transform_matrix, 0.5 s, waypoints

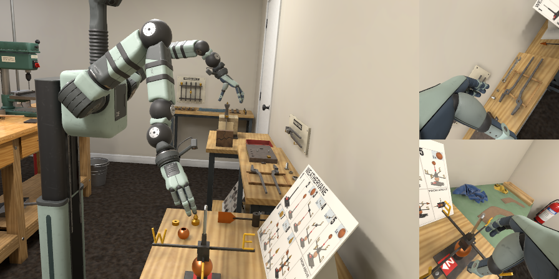R 431 -414 220, 34 7 -94, 24 -97 1, 60, tips 12 3 105, 20 75 105, 6 75 105, -8 34 55. L 540 334 414, -1 0 -100, -98 17 1, 81, tips 13 10 103, 18 -89 104, 3 -89 105, -11 -90 102. Base. Camera 496 -1206 582, -3 97 -23, 100 4 5
right matrix: 0.911 0.239 0.336 0.431 0.229 -0.971 0.068 -0.414 0.342 0.015 -0.939 0.220; gripper: 0.060; thumb: 0.012 0.003 0.105; index: 0.020 0.075 0.105; middle: 0.006 0.075 0.105; ring: -0.008 0.034 0.055
left matrix: -0.173 -0.985 -0.005 0.540 -0.985 0.173 0.003 0.334 -0.002 0.006 -1.000 0.414; gripper: 0.081; thumb: 0.013 0.010 0.103; index: 0.018 -0.089 0.104; middle: 0.003 -0.089 0.105; ring: -0.011 -0.090 0.102
base: 0.000 0.000 0.000

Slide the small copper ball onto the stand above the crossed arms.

right matrix: 0.632 0.735 0.246 0.419 0.686 -0.678 0.264 -0.338 0.360 0.002 -0.933 0.186; middle: 0.006 0.076 0.105
left matrix: -0.174 -0.985 -0.006 0.541 -0.985 0.174 0.002 0.333 -0.001 0.007 -1.000 0.414
